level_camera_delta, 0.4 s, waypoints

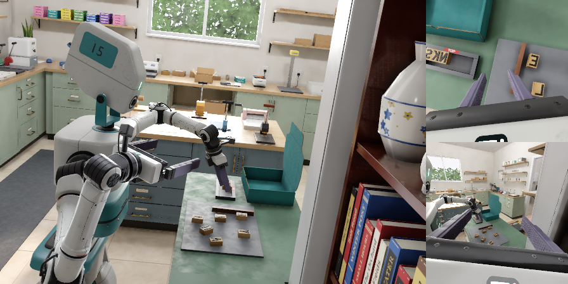R -63 374 1102, 52 7 85, 84 13 -52, 128. L 129 737 1806, 36 92 14, 34 1 -94, 56. Base. Camera 1704, 3 29 96, 99 -10 0

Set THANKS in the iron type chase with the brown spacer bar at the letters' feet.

R500500500 L491500406498556513500 B500500500
